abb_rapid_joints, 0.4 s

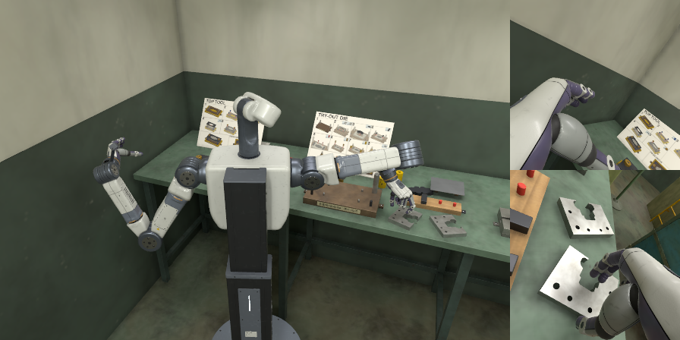R joints 10 105 -42 104 73 -85 144, 283 -646 52, 0 0 -100, -64 -77 1, 59, tips 15 10 124, 24 84 125, 6 84 125, -10 40 66, -22 39 60. L joints -5 29 95 131 90 -88 49, 268 519 355, 84 -49 -23, -54 -79 -28, 96, tips 15 12 123, 21 -106 124, 4 -106 125, -13 -107 122, -28 -104 102. Torso joints 698. Base. Camera -1174 -109 1075, 87 6 -50, 6 -100 -3
T_ROB_R: MoveAbsJ [9.7,104.7,-42.2,103.9,72.6,-84.7,143.7], vmax, fine, tool0;
T_ROB_R: g_MoveTo 59.2;
T_ROB_R: Set_thumb [15.2,10.0,124.5];
T_ROB_R: Set_index [23.6,84.1,125.4];
T_ROB_R: Set_middle [5.9,84.5,125.2];
T_ROB_R: Set_ring [-9.7,39.8,66.3];
T_ROB_R: Set_little [-21.5,39.1,59.6];
T_ROB_L: MoveAbsJ [-5.1,29.4,94.8,130.6,89.9,-88.1,48.9], vmax, fine, tool0;
T_ROB_L: g_MoveTo 96.0;
T_ROB_L: Set_thumb [15.0,12.0,123.1];
T_ROB_L: Set_index [21.1,-105.6,124.2];
T_ROB_L: Set_middle [4.0,-106.2,125.3];
T_ROB_L: Set_ring [-12.6,-106.9,121.5];
T_ROB_L: Set_little [-28.2,-104.4,102.2];
Set_torso [698.3];
Set_base [0.0,0.0,0.0];

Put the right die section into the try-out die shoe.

T_ROB_R: MoveAbsJ [8.3,101.2,-42.9,102.1,69.7,-83.5,145.0], vmax, fine, tool0;
T_ROB_R: g_MoveTo 53.7;
T_ROB_R: Set_thumb [15.3,11.8,124.5];
T_ROB_R: Set_index [23.6,81.2,125.4];
T_ROB_R: Set_middle [5.8,81.4,125.2];
T_ROB_R: Set_ring [-9.7,39.9,65.4];
T_ROB_R: Set_little [-20.5,39.1,59.5];
Set_base [-0.1,0.1,0.0];
